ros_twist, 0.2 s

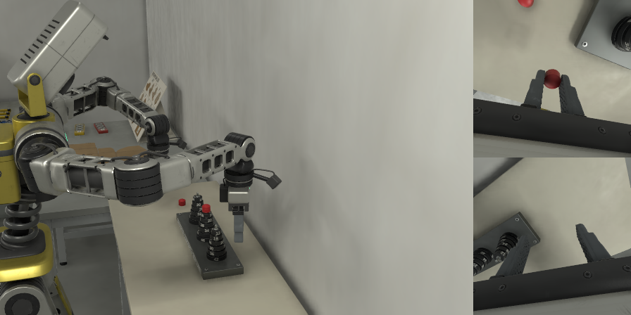R 475 -325 177, 0 0 -100, -35 -94 0, 70. L 388 177 99, -1 0 -100, 8 -100 0, 23. Base. Camera 51 -1527 813, 31 89 -33, 94 -33 0

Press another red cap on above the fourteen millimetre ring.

right_twist: {linear: {x: 0.000, y: 0.000, z: 0.000}, angular: {x: 0.00, y: 0.00, z: 0.00}}
right_gripper: {position: 0.070}
left_twist: {linear: {x: 0.122, y: -0.150, z: 0.101}, angular: {x: 0.01, y: 0.01, z: -0.05}}
left_gripper: {position: 0.013}
cmd_vel: {linear: {x: 0.000, y: 0.000}, angular: {z: 0.00}}
